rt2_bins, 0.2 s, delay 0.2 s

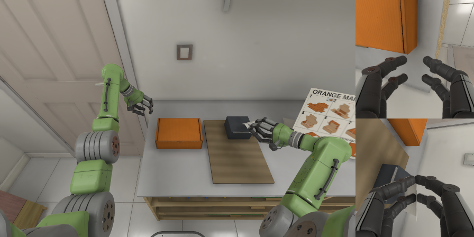R 534 -343 1031, 70 55 -45, 35 29 89, 0, tips 18 -5 142, 18 7 144, -18 9 142, -18 -4 142. L 676 163 1001, 13 -38 -92, 3 93 -38, 27, tips 19 21 147, 18 -21 147, -18 -21 147, -18 21 146. Base. Head 0 48. Camera 113 -1 1567, 67 0 -75, 0 -100 0

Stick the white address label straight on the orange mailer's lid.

0 128 128 128 128 128 128 255 128 118 136 128 141 140 128 141 140 128 116 140 128 128 128 128 128 128 201 128 128 128 128 128 128 128 128 128 128 128 128 128 128 128 128 128
